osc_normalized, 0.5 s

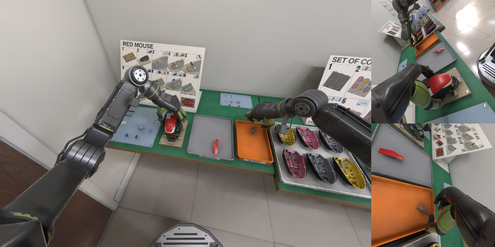R 516 -308 52, 15 -21 -97, 70 72 -4, 17, tips 17 25 106, 17 70 107, 6 43 74, -9 40 66, -21 39 60. L 520 57 68, 0 0 -100, 11 99 0, 62, tips 15 -8 125, 24 -84 125, 6 -85 126, -10 -43 56, -22 -42 50. Base. Head 0 48. Camera 102 -2 522, 67 0 -74, 0 -100 0

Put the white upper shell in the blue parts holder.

[-0.036, -0.248, 0.061, 0.101, 0.134, 0.324, 0.65, 0.000, 0.000, 0.000, 0.000, 0.000, 0.000, 0.000, 0.000, 0.000, 0.000, 0.000, 0.000, 0.000, 0.000, 0.000, 0.203, 0.202, 0.008, 0.002, -0.008, 0.527, 0.03, -0.007, 0.011, 0.000, 0.000, 0.000, 0.000, 0.000, 0.000, 0.000, 0.000, 0.000, 0.000, 0.000, 0.000, 0.000, 0.000, 0.000, 0.000, 0.000, 0.000]
